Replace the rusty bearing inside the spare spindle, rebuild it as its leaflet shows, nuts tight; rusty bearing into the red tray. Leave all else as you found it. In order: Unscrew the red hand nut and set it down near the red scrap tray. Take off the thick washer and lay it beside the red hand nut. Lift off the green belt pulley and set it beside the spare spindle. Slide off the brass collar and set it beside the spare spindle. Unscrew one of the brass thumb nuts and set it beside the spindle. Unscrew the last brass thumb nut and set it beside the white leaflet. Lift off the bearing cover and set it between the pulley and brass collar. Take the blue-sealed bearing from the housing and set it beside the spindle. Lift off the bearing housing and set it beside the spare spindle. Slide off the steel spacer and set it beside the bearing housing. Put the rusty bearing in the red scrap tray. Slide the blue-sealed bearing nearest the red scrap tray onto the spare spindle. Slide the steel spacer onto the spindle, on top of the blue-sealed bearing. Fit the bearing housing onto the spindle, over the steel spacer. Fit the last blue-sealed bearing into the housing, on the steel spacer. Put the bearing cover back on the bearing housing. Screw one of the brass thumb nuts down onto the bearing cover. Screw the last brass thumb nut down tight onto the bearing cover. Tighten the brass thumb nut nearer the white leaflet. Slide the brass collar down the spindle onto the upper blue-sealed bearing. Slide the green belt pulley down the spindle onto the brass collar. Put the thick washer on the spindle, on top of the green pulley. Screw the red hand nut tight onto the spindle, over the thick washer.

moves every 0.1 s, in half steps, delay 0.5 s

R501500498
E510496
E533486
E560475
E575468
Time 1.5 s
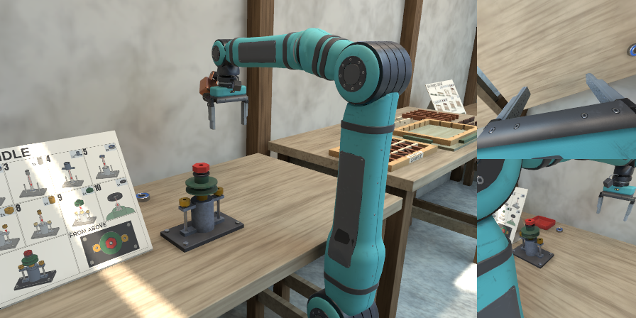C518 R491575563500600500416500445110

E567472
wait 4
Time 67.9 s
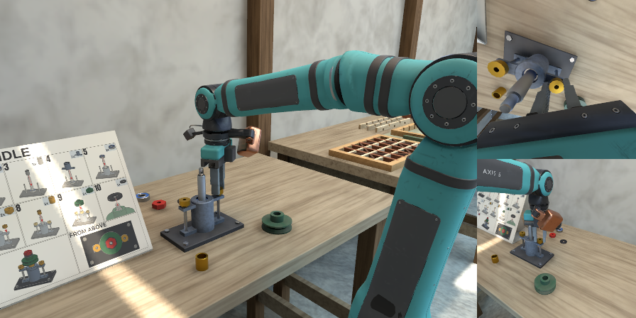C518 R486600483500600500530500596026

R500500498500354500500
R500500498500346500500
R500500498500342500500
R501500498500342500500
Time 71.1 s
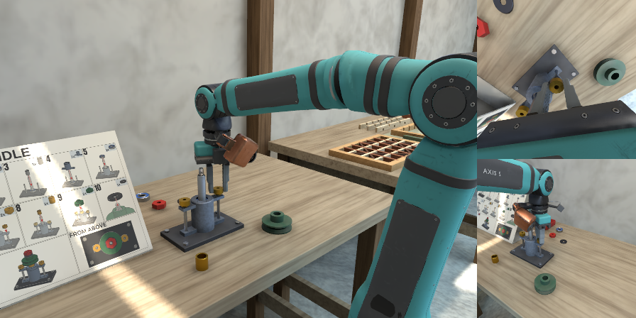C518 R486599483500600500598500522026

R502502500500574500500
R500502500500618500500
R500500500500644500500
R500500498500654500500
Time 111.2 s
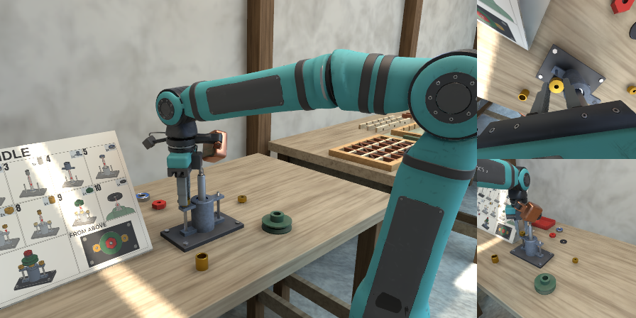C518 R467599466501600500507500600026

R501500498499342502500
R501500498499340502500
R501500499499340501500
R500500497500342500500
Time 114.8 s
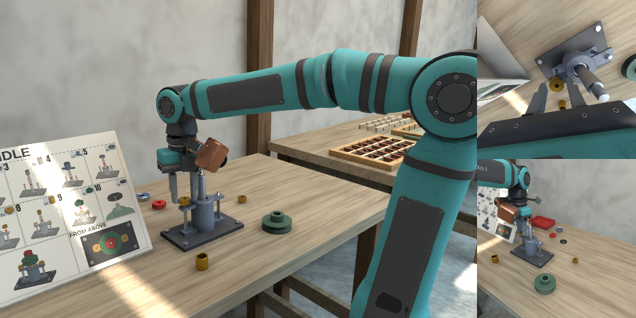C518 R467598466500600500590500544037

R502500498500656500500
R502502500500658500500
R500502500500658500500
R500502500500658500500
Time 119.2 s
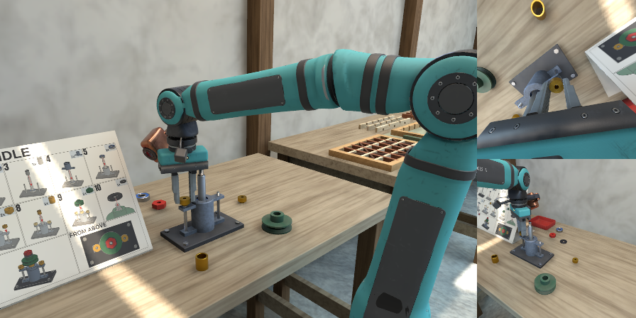C518 R467599466500600500409500458026

R502496498500342500500
R500496498500342500500
R500496498500342500500
R501496498500340500500
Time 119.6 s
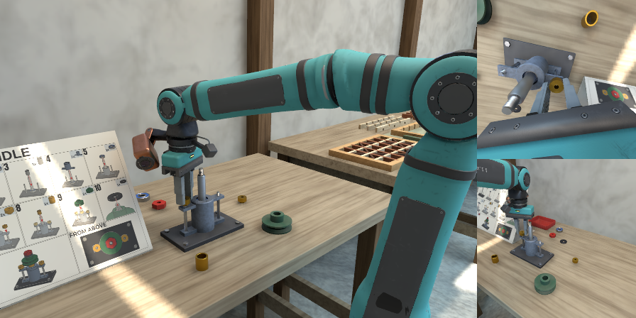C518 R467599466500600500470500405026

R501496498500340500500
R500496497500340500500
R501496497500340500500
R501496497500342500500
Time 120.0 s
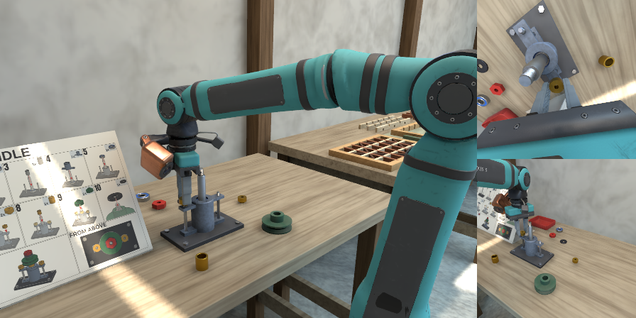C518 R467599466500600500550500413026

R502496498500374500500
R500496498500420500500
hold
R501496498500486500500
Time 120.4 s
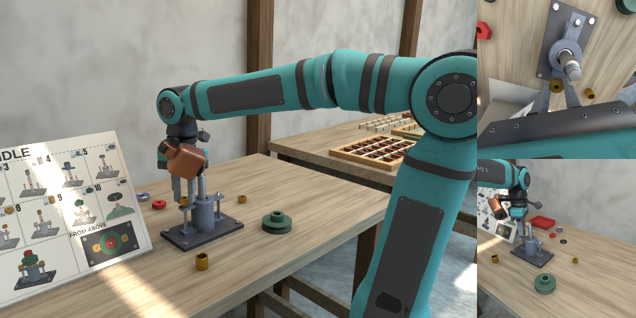C518 R467599466500600500598500479026

hold
hold
hold
R501496498500500500511
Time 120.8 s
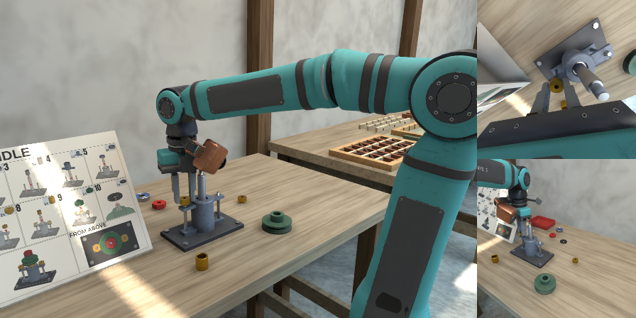C518 R467599466500600500592500540026

hold
hold
hold
hold
R501502498500532500500
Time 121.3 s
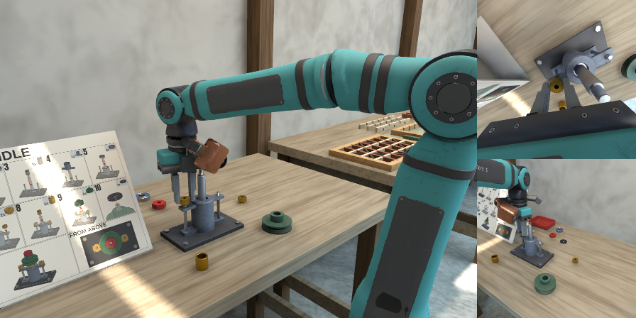C518 R467599466500600500590500544026

R501500498500578500500
R501500498500620500500
R501500498500646500500
R502502498500654500500
R502502498500658500500
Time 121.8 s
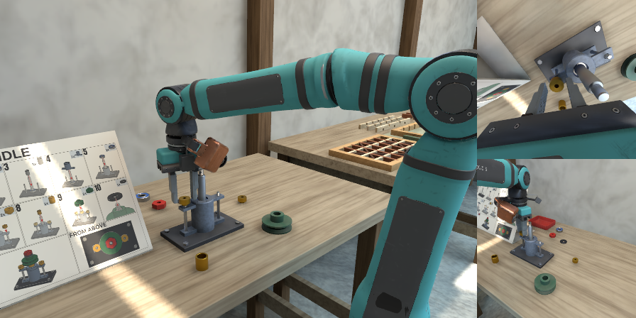C518 R467598466500600500590500544037

R502502500500658502500
R502500499501660502500
R502500499501660502500
R501500498500660500500
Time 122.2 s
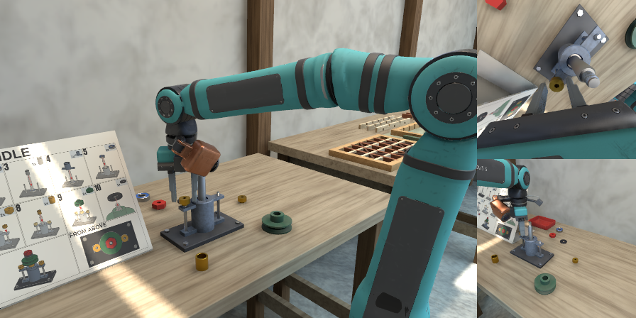C518 R466598466500600500600499497037

R501502498500658500500
R500502500500658500500
R500502500502658500500
R500500500502660500500
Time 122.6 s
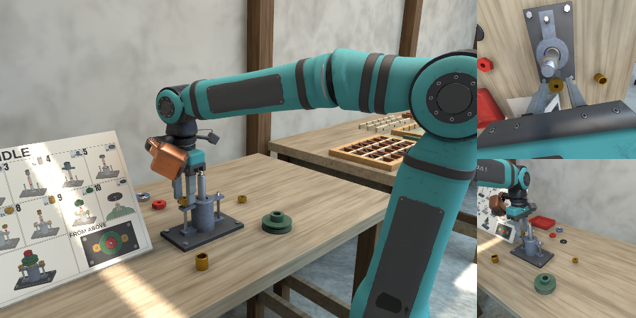C518 R467598466500600500566500425037

R501500497503660501500
R502500499501660502500
R501500499501658501500
R501500498500658500500
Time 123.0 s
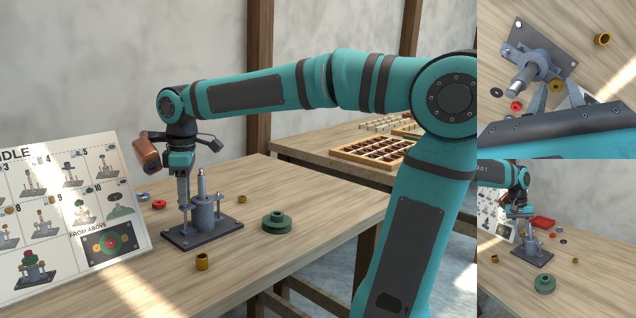C518 R467598466500600499488500401037

R501500498500658500500
R500502498500660500500
R502502498500660500500
R502502500500660500500
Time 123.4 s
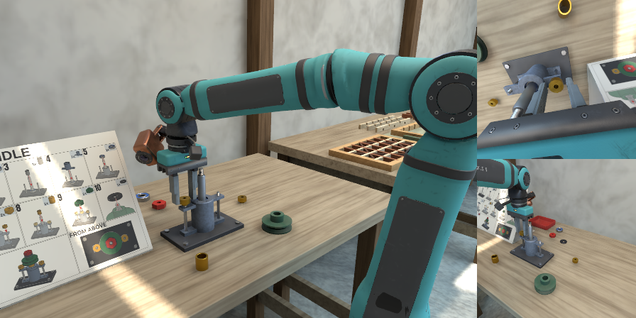C518 R466598466500600500419500442037

R502500499499658498500
R502500499500658497500
R501500499500658497500
R501502498501634498500
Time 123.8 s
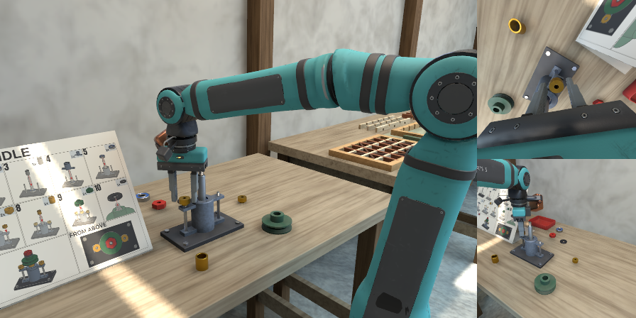C518 R467598466500600500402500520037

R501502498500590500500
R500502500500548500463
R500500500500518500500
hold
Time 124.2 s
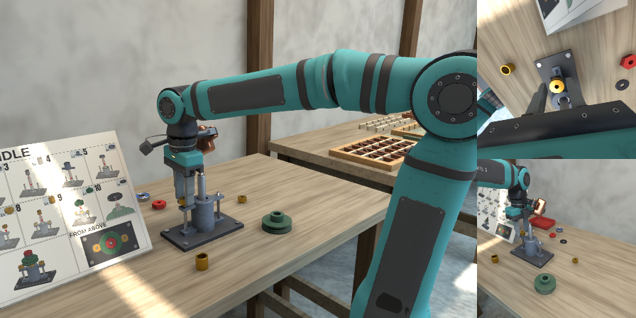C518 R467598466500600500449500586037

hold
R502500498500476500500
R502500498500432500500
R500500498500388500500
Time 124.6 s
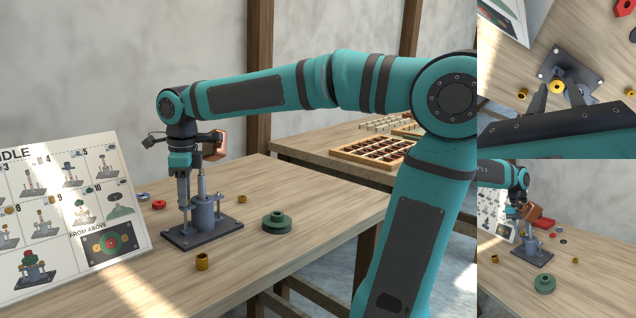C518 R467599466500600500505500600028

R500500498500360500500
R500500498500348500500
R501498498500344500500
R501498498500344500500
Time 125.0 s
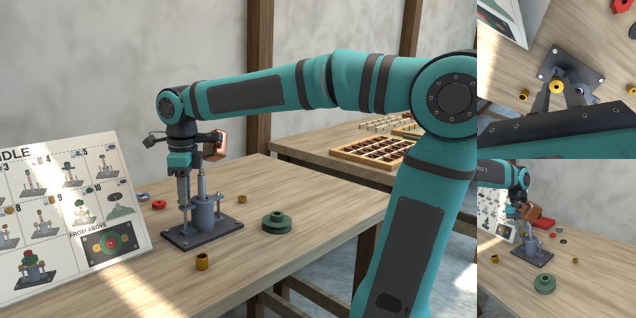C518 R467599466500600500506500600026

R500498497500344500500
R501498497500344500500
R501498497500342500500
R502496498498342500500
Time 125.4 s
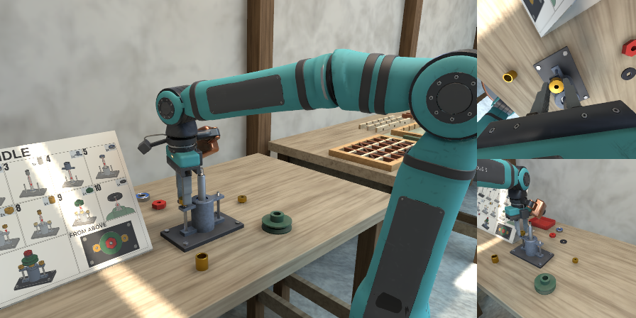C518 R467599466500600500447500585026

R500496498498342500500
R500496498498344500500
R501496498500344500500
R501496498500344500500
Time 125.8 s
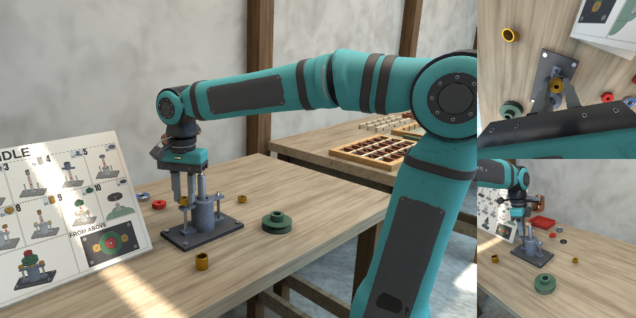C518 R467599466500600501402500519026

R500494497500344500500
R501494497500342500500
R501494497500342500500
R502494498500342500500
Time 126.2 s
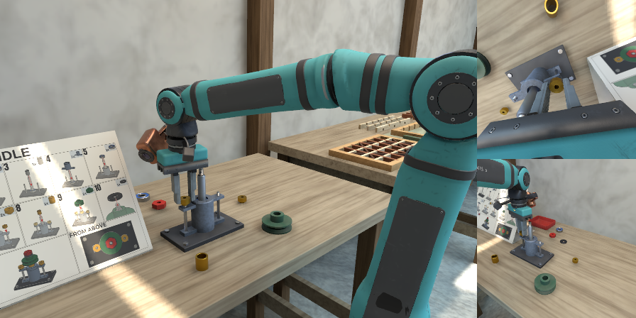C518 R467599466500600500419500441026

R500494498500344500500
R501494498500344500500
R501494498500344500500
R501494498500342500500
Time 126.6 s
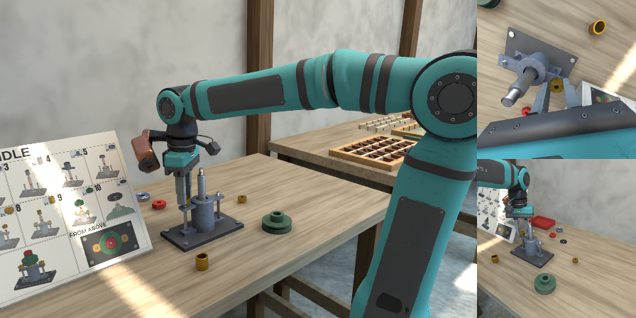C518 R467598466500600500488500401026

R500494497500342500500
R501494497500342500500
R501494498500360500500
R502494498500402500500
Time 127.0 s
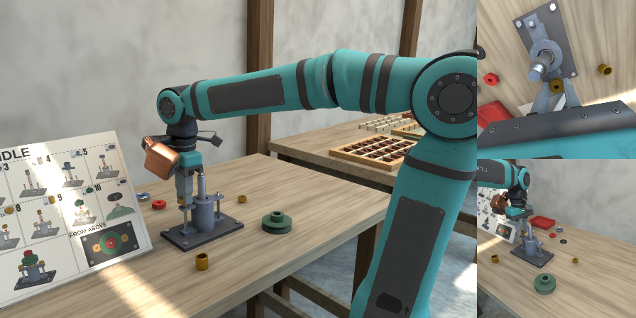C518 R467598466500600500564500423026

hold
hold
R501502498
hold
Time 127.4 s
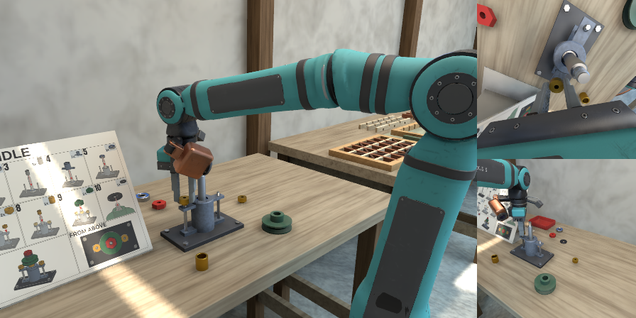C518 R467598466500600500600500495026

hold
R501480498500506500500
R499458493500516500500
R492440476500538500500
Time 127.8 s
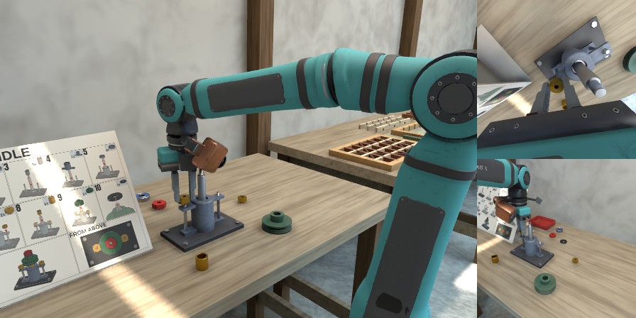C518 R467598466500600500593500536026

R484436456500562500500
R475454433500588500500
R469478419500608500500
R469508416500622500500
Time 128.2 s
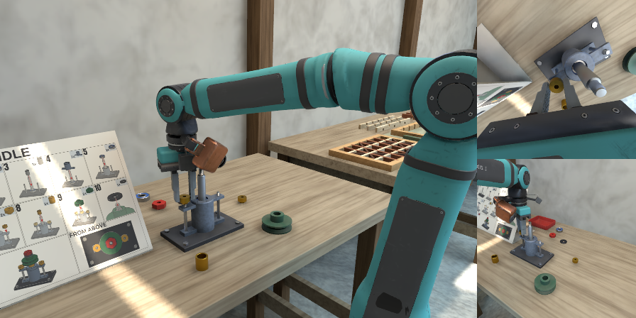C518 R467597466500600500593500536026

R471534419498630502500
R475556430498636502500
R478570438499638503500
R481584450498642501500
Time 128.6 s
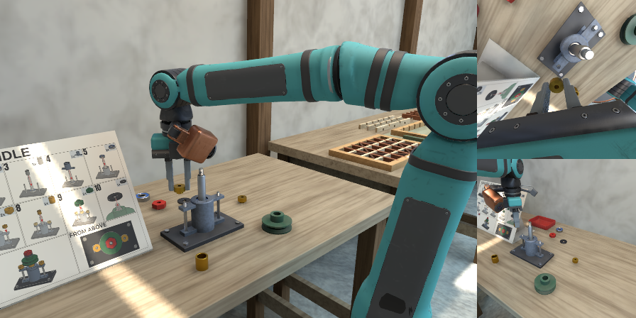C518 R464588460500600500600500504026

R484594458499642501500
R489600469499634502500
R494600477499618502500
R496590484501596502500
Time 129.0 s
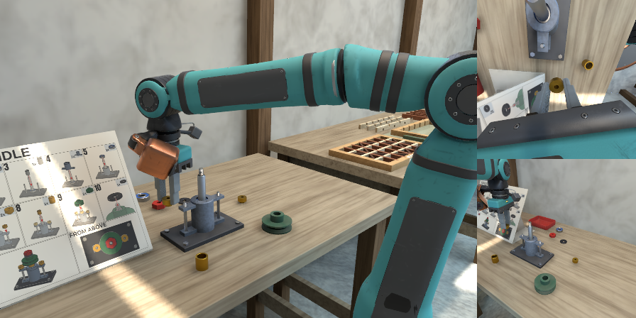C518 R460593448500600500581500441026

R497580490502574502500
R500566494502552500500
R502552496500532500500
R502536498500518500500
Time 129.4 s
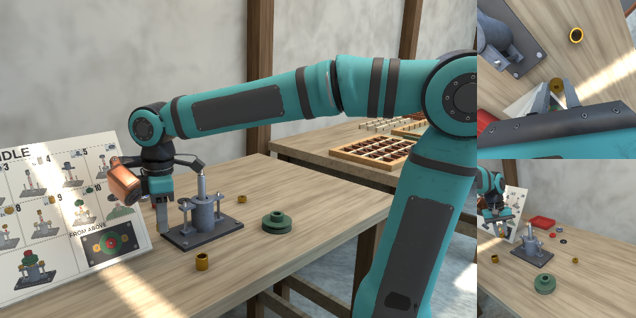C518 R457606442500600500521500402026

hold
hold
hold
hold
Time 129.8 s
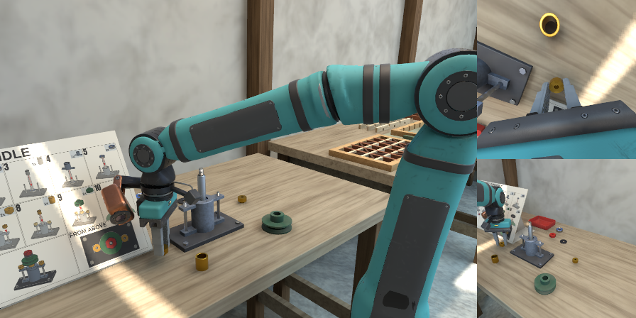C518 R457618440500600500482500402026

R500502500500500500511
hold
hold
hold
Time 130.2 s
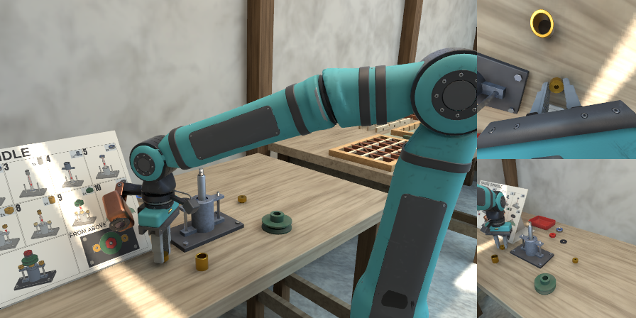C518 R457622440500600500477500403026

hold
hold
R502478500500504500500
R502452501500514498500
R509414510496546491500
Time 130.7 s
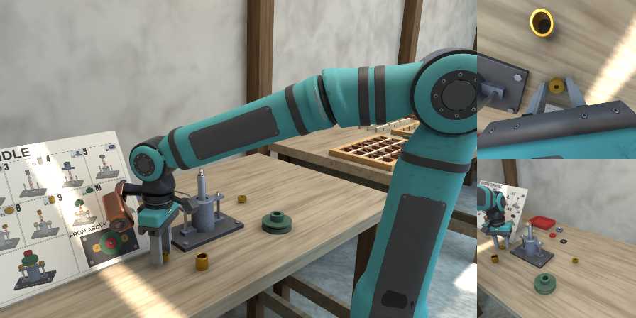C518 R456622440500600500477500403037

R516390521492580484540
R522386537487612479500
R531394549482632477500
R537412562477640480500
R543426570473644483500
R547442576469646487500
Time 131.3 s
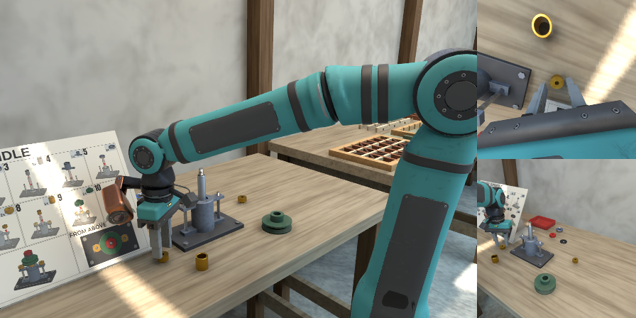C518 R457616441501600500471500404037

R550454582467646491500
R554468590468644499500
R556482594470640505500
R555504590475624508500
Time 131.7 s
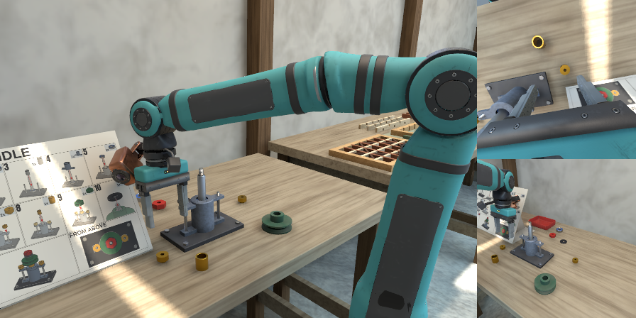C518 R460600447507599488421499439077

R550524582479606509500
R537546562487578508500
R525558540493554506500
R513558519497530503500
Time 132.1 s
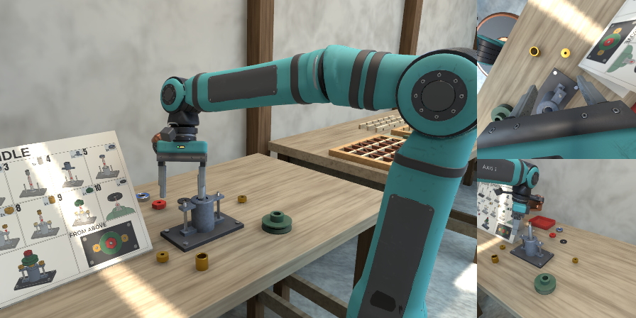C518 R467592459496595469401499511077

R506552508
R504536501
R502520500502502500460
R502508498502500500460
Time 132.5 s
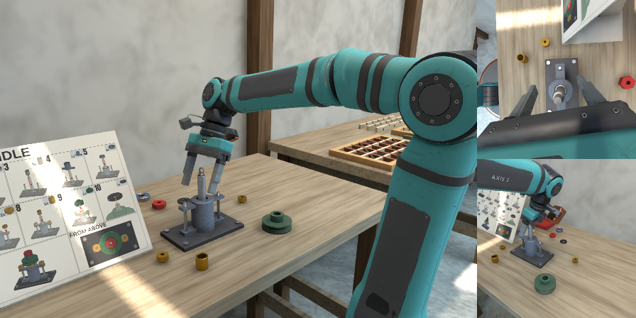C518 R475594472472590467424500565077

R500502498500500500460
R500502498500500500490
R500502498500500500490
R500502498500500500490
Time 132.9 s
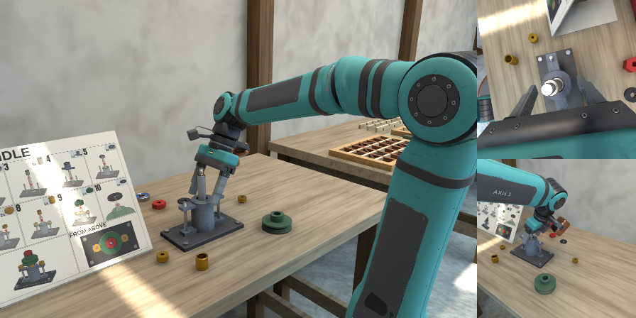C518 R476602475466589470434500575077

hold
hold
hold
hold
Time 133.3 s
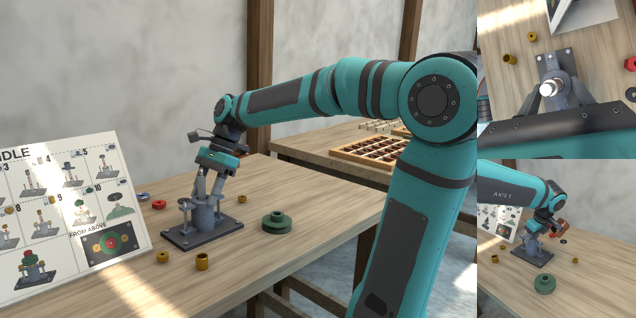C518 R476602475466589470434500575058

R500478500
R500452500
R500420500
R502398498
R502386498
R502382498
R500388498
R503400496
R514426486
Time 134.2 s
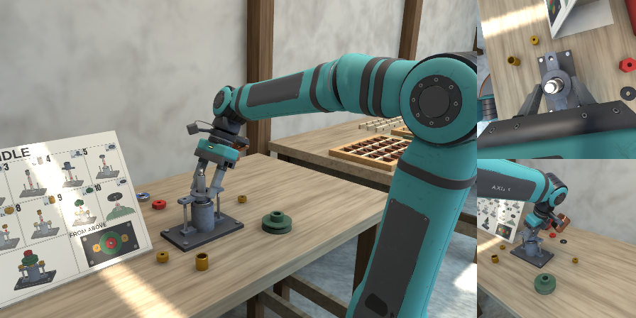C518 R476596475466589470434500575058

R533456473
R558500452
R579538435
R589578425
